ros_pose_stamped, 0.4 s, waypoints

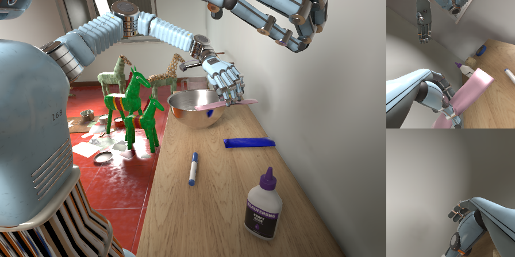R 555 -87 423, 36 69 -63, 82 -56 -14, 108, tips 16 23 126, 25 155 127, 7 155 127, -11 156 122, -28 156 103. L 566 228 182, 31 -15 -94, -21 95 -22, 53, tips 16 -55 128, 25 -125 127, 6 -125 127, -11 -133 123, -26 -130 106. Camera 461 -410 426, -1 88 -48, 100 -1 -4
right_pose: {position: {x: 0.5551, y: -0.0874, z: 0.4235}, orientation: {x: -0.813, y: -0.392, z: -0.346, w: 0.256}}
right_gripper: {position: 0.1080}
right_thumb: {thumb_x: 0.0161, thumb_y: 0.0228, thumb_z: 0.1263}
right_index: {index_x: 0.0249, index_y: 0.1553, index_z: 0.1273}
right_middle: {middle_x: 0.0065, middle_y: 0.1551, middle_z: 0.1273}
right_ring: {ring_x: -0.0114, ring_y: 0.1558, ring_z: 0.1225}
right_little: {little_x: -0.0280, little_y: 0.1559, little_z: 0.1030}
left_pose: {position: {x: 0.5664, y: 0.2283, z: 0.1824}, orientation: {x: -0.119, y: 0.978, z: -0.095, w: 0.145}}
left_gripper: {position: 0.0529}
left_thumb: {thumb_x: 0.0164, thumb_y: -0.0555, thumb_z: 0.1278}
left_index: {index_x: 0.0247, index_y: -0.1249, index_z: 0.1271}
left_middle: {middle_x: 0.0062, middle_y: -0.1247, middle_z: 0.1272}
left_ring: {ring_x: -0.0111, ring_y: -0.1328, ring_z: 0.1226}
left_little: {little_x: -0.0265, little_y: -0.1300, little_z: 0.1059}

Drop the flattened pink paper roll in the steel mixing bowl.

right_pose: {position: {x: 0.5550, y: -0.0871, z: 0.4234}, orientation: {x: -0.813, y: -0.392, z: -0.346, w: 0.255}}
left_pose: {position: {x: 0.5287, y: 0.3188, z: 0.1937}, orientation: {x: -0.194, y: 0.965, z: -0.087, w: 0.151}}
left_gripper: {position: 0.0382}
left_thumb: {thumb_x: 0.0168, thumb_y: -0.0580, thumb_z: 0.1278}
left_index: {index_x: 0.0246, index_y: -0.1220, index_z: 0.1270}
left_middle: {middle_x: 0.0063, middle_y: -0.1242, middle_z: 0.1271}
left_ring: {ring_x: -0.0110, ring_y: -0.1324, ring_z: 0.1226}
left_little: {little_x: -0.0264, little_y: -0.1302, little_z: 0.1058}
